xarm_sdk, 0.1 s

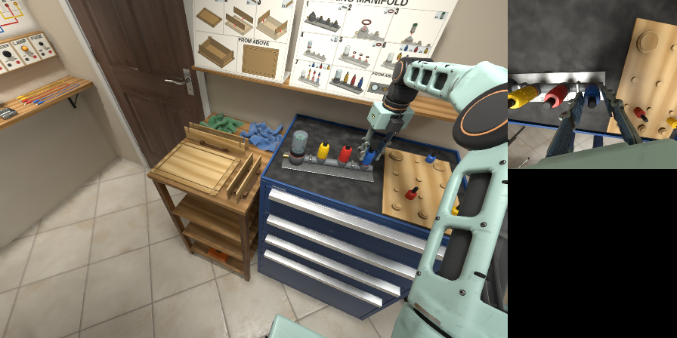R 669 26 94, 0 0 -100, 41 -91 0, 41. Base. Camera -6 167 608, 63 28 -72, 40 -92 0
arm.set_servo_cartesian([668.8, 26.3, 94.3, 179.9, -0.2, 24.5])
arm.set_gripper_position(253)
base.move(0.0, 0.0, 0.0)

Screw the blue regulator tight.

arm.set_servo_cartesian([668.2, 24.9, 94.2, 179.9, 0.1, 47.8])
arm.set_gripper_position(250)
base.move(0.0, -0.1, 0.0)
